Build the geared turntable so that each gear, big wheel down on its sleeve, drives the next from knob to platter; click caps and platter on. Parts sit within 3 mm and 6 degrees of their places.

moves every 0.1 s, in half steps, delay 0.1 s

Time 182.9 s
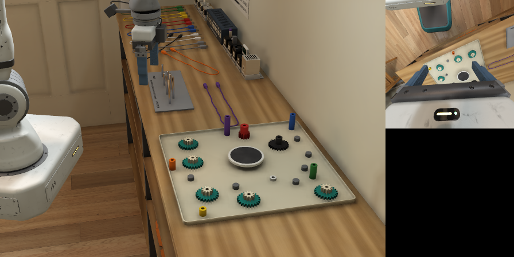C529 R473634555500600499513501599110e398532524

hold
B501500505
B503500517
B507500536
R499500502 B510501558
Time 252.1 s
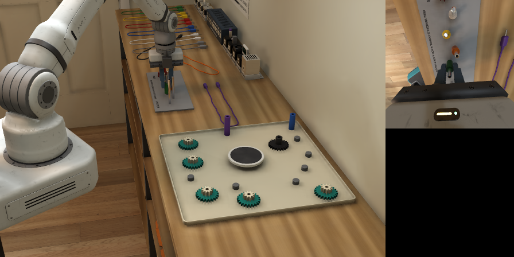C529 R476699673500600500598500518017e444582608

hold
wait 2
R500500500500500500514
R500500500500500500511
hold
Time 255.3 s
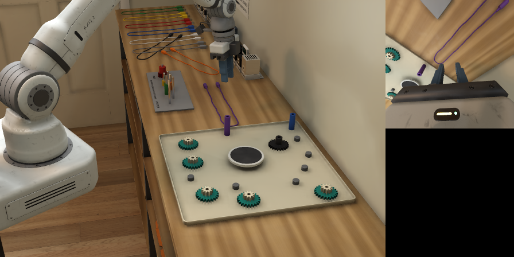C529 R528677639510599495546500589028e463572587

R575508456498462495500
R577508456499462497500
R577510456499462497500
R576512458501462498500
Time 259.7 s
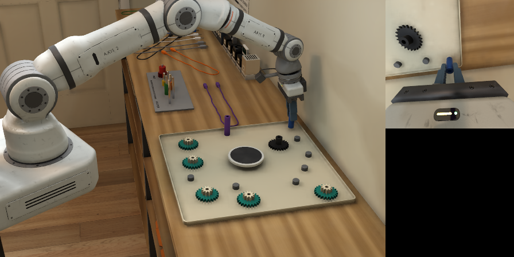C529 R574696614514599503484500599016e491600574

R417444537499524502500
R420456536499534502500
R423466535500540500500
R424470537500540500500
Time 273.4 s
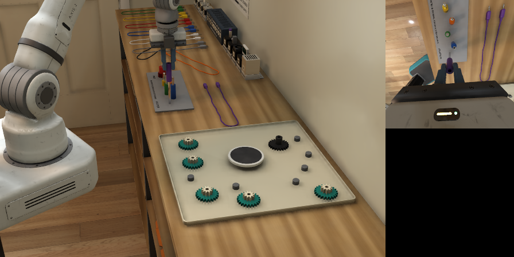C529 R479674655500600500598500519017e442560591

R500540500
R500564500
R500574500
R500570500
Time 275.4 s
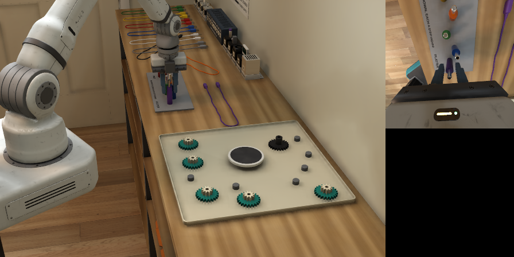C529 R479694655500600500598500519028e446570598

R502432490500500500511
R510442461500496500500
R519460428500494500500
R526482401500490500500
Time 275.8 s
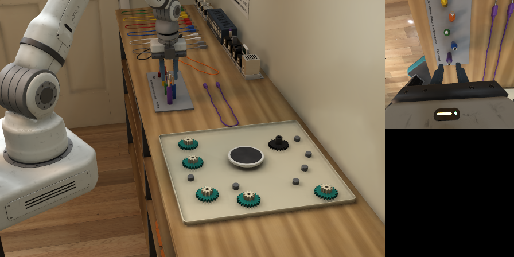C529 R480682652500600500598500520035e443562592

R529498391500486500500
R528510386500482500500
R530514387498482499500
R531520385498484499500
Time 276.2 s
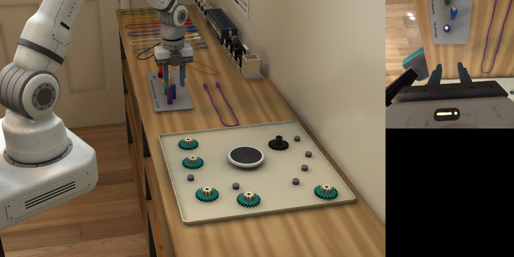C529 R485680631500600501596500529039e446554580

R530526387498484499500
R529530389500484500500
R529534391498484499500
R525542398498486499500
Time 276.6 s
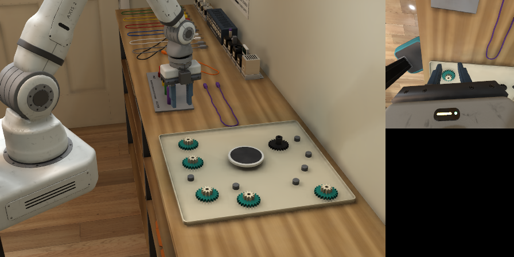C529 R491685608500600501592500540039e451552571

R522546412498490499500
R514544441498494499500
R509534469
R502518490
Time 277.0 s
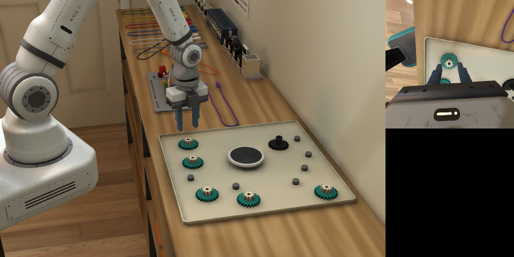C529 R495693591500600500589500546039e458554565

R501506498500500500500
hold
hold
R500510500
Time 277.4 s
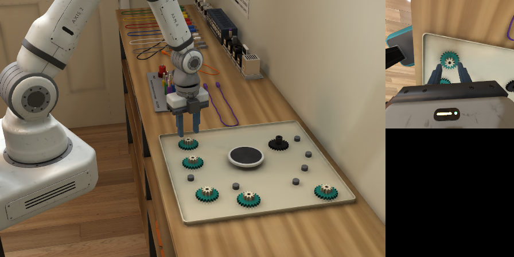C529 R496696589500600500588500547039e460555566

R500522500
R500532500
R499534502
R499526502
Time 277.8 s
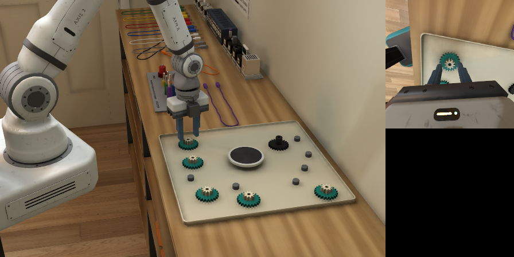C529 R496699589500600500588500547039e462558567

R500516500
hold
hold
R498500499
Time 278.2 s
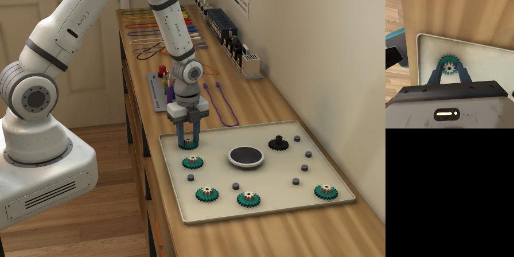C529 R496704589500600500588500547039e465560569

R498500499500498500480
hold
R500500500500500500500
hold
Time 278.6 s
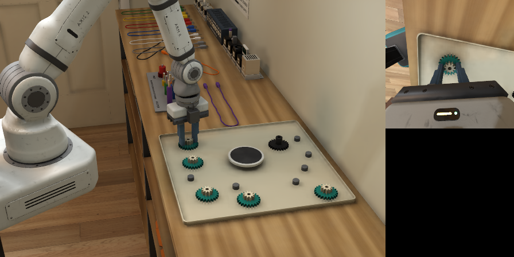C529 R495704589500600500588500548028e465560569

hold
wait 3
R499482502
R500462506
R494436526
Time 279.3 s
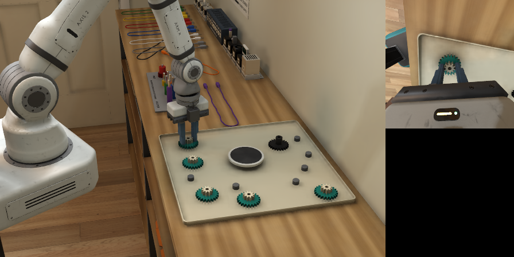C529 R496703590500600500588500547027e464560569

R491420548500502500500
R487420573500504500500
R483432588500506500500
R480446600500508500500
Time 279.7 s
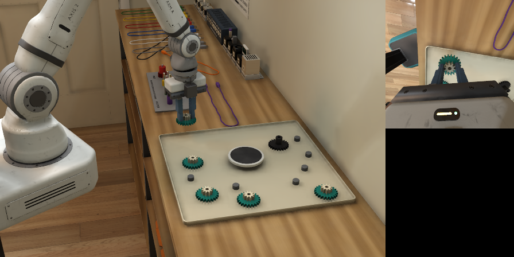C529 R494687600500600500589500546027e454552568

R480454604502508501500
R479462606502506501500
R479468608501506503500
R478474610499508502500
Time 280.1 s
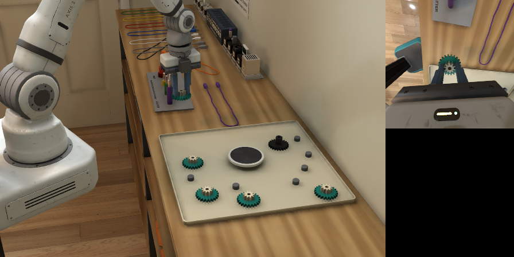C529 R490678622500600500591500541027e447551574

R477478612500508500500
R477482612503508499500
R477488612502508501500
R480494611502506501500
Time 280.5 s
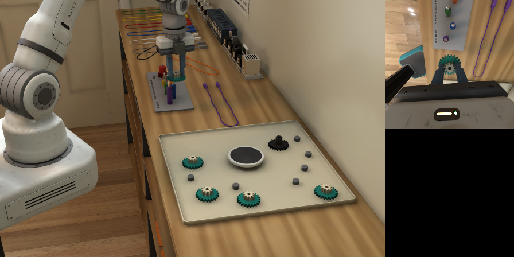C529 R486674642500600500593500536027e444556584

R479496613500506500500
R477500612500508500500
R477506612502508501500
R480514611502508501500
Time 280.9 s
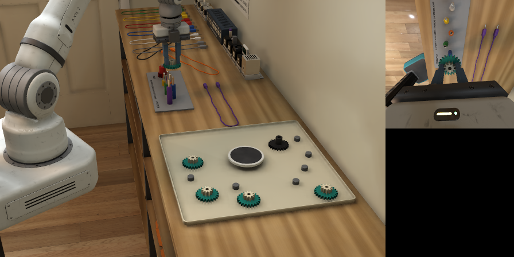C529 R481673667500600499595500531027e443566596

R480520611502506501500
R479532606503506499500
R480544600503506499500
R482558584
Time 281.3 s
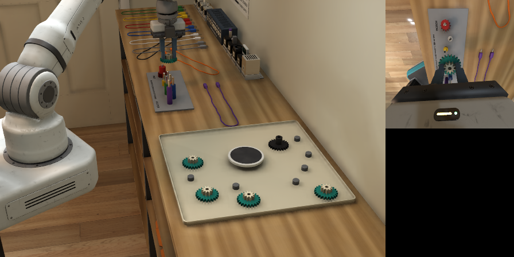C529 R477679690500600500597500526027e442582610

R488566564500502500500
R493558536
R498540514
R501518503
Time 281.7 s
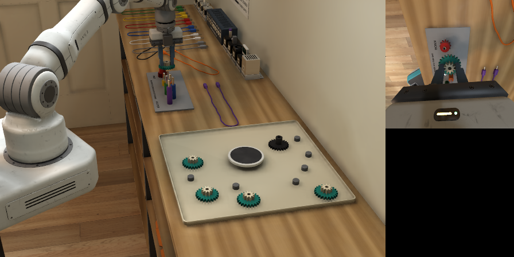C529 R475691701500600499597500525027e442602619

hold
hold
hold
hold
hold
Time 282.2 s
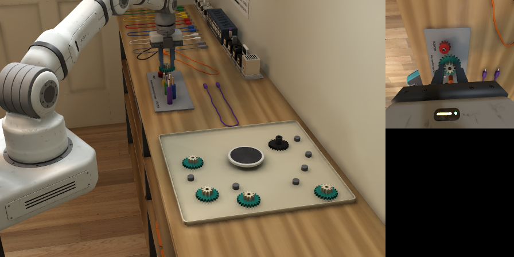C529 R475692701500600500597500525027e442603620

R500502500
R502502501
R503504499
R503508499
R500512500
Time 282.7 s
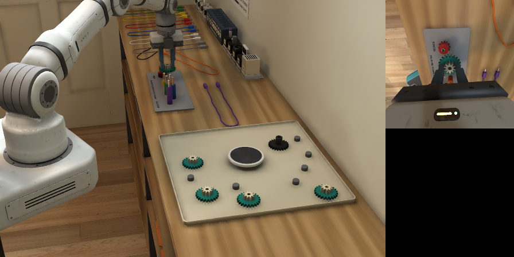C529 R475693701500600500597500525027e442604620

R500512500
R500510500
R500512500
R500512500
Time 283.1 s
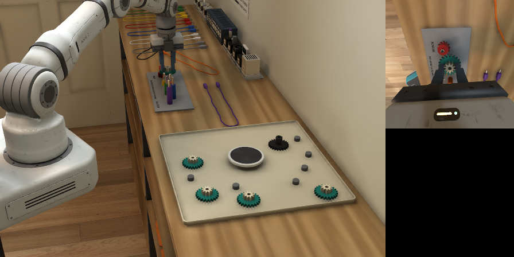C529 R475695701500600500597500525027e442605620

R498512499
R498512499
R498512499
R500512500
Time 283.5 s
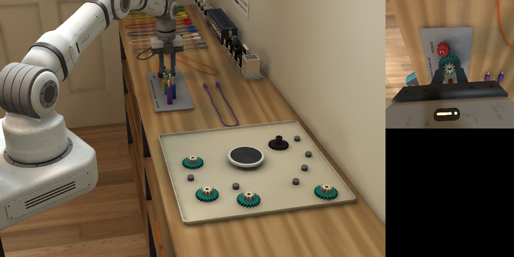C529 R475698701500600500597500525027e443607621

R500510500
R500510500
R500512500
R500510500
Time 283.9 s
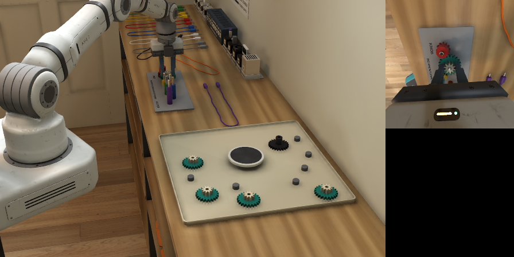C529 R475700701500600500597500525027e443608621

hold
hold
hold
R500500500500500500514
R500500500500500500512
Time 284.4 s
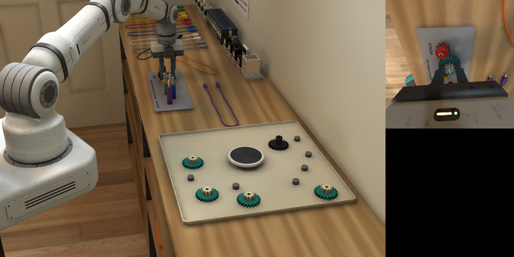C529 R475701701500600500597500525027e443609621

hold
hold
hold
hold
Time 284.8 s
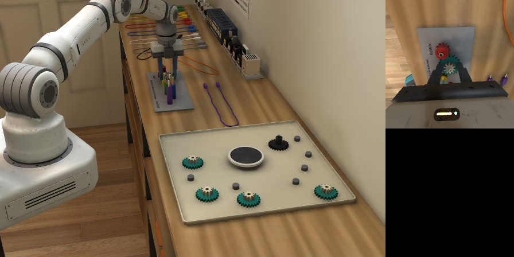C529 R475701702500600500597500525039e443609621

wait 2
R499482497
R500460496
R502432484
R506416466
R511418437500502500500
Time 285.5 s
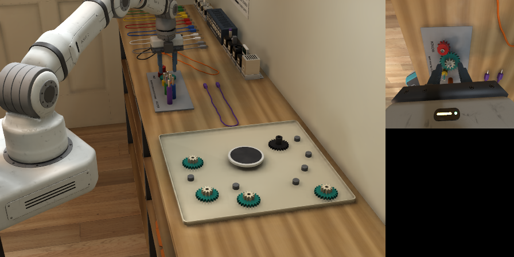C529 R475694700500600500597500525039e442603620

R516432416
R518452399500504500500
R521464394
R520476389
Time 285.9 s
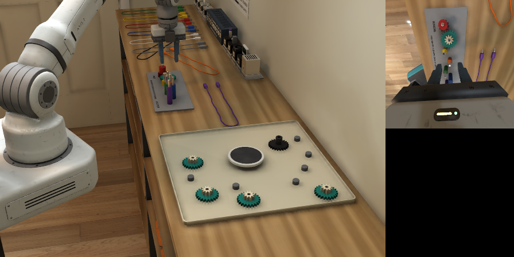C529 R478680685500600501597500523039e443581609

R520482389497504501500
R521490387
R521492387498504499500
R519496387
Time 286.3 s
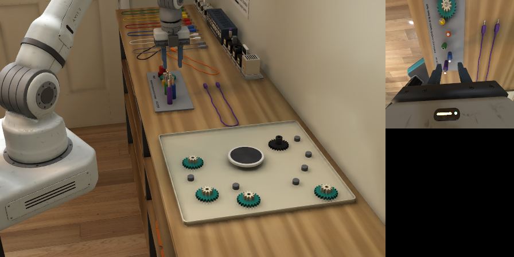C529 R482677662500600500598500521039e444566596

R519498387500504500500
R521504387
R521506387498504499500
R521508387498504499500
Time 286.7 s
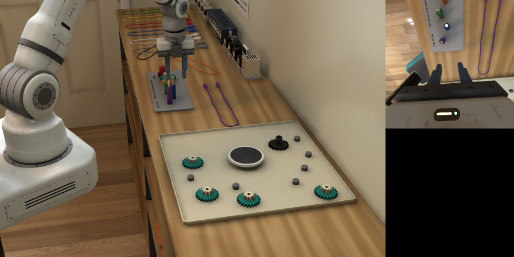C529 R486676639500600501598500519039e445556583

R520510389
R521512387500504500500
R521516387
R520518389498504499500
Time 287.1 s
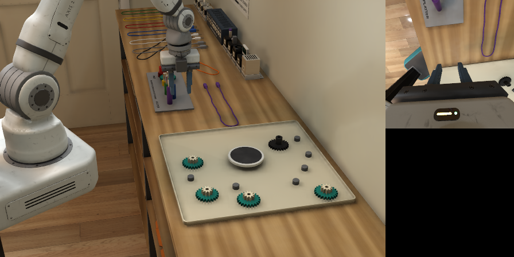C529 R490679616500600501599500517039e447550572

R520520389
R520522389497504501500
R520526389
R520532391498502499500
